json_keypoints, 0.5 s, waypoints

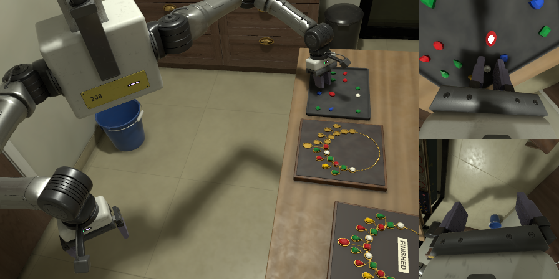R 603 -151 1054, 0 0 -100, 0 -100 0, 94. L 221 692 835, 26 3 -97, 12 -99 0, 20. Camera 1068 -1 1742, -65 18 -74, 40 91 -13
{"right": {"points": [602.9, -150.9, 1173.7, 602.9, -93.9, 1053.7, 602.8, -207.9, 1053.7]}, "left": {"points": [189.3, 688.3, 951.3, 222.9, 671.7, 835.5, 218.1, 711.7, 835.4]}}

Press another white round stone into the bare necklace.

{"right": {"points": [602.8, -150.5, 1173.8, 602.8, -93.5, 1053.8, 602.8, -207.5, 1053.8]}, "left": {"points": [189.4, 688.3, 942.8, 223.0, 671.8, 827.0, 218.2, 711.9, 826.9]}}
